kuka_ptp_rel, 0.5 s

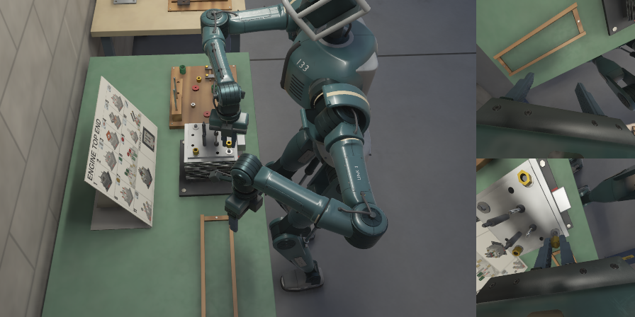R joints 89 -3 -91 97 89 -89 -158, 328 107 175, 0 0 -100, -98 22 0, 16. L joints 120 97 -112 128 -87 98 -9, 300 396 212, 0 -1 -100, -66 -75 1, 82. Torso joints 437. Base. Camera 367 1119 1382, -4 -62 -79, -100 6 1

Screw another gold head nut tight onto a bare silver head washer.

R: PTP_REL {A1 -1.80, A2 0.05, A3 -1.86, A4 -0.10, A5 -1.94, A6 1.49, A7 -2.25}
R: GRIP(9.3)
